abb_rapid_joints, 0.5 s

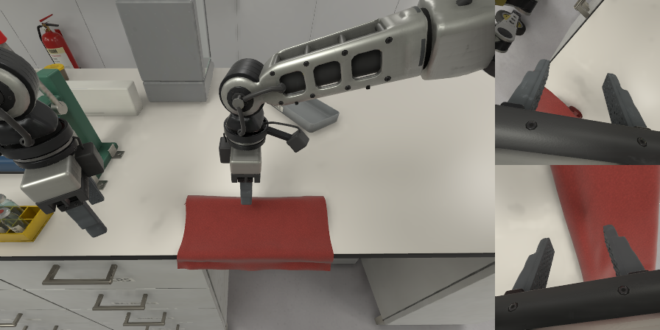R joints 107 10 -114 94 -74 69 -12, 413 1 71, 0 0 -100, -100 2 0, 58. L joints 121 65 -121 129 -77 81 -2, 323 244 113, -6 -3 -100, 87 48 -7, 62. Torso joints 466. Base. Head 0 45. Camera 121 -1 421, 71 0 -71, 0 -100 0
T_ROB_R: MoveAbsJ [106.8,10.4,-113.8,94.4,-74.2,69.1,-11.6], vmax, fine, tool0;
T_ROB_R: g_MoveTo 57.6;
T_ROB_L: MoveAbsJ [121.4,65.5,-120.5,129.0,-77.3,81.3,-2.2], vmax, fine, tool0;
T_ROB_L: g_MoveTo 61.6;
Set_torso [465.8];
Set_base [0.0,0.0,0.0];
Set_head [0.0,45.0];

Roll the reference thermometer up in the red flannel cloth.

T_ROB_R: MoveAbsJ [101.7,8.7,-116.9,92.3,-78.5,65.2,-10.8], vmax, fine, tool0;
T_ROB_L: MoveAbsJ [121.6,66.5,-118.7,123.4,-67.9,83.6,1.1], vmax, fine, tool0;
Set_base [-0.2,0.0,0.0];
Set_head [0.0,44.9];
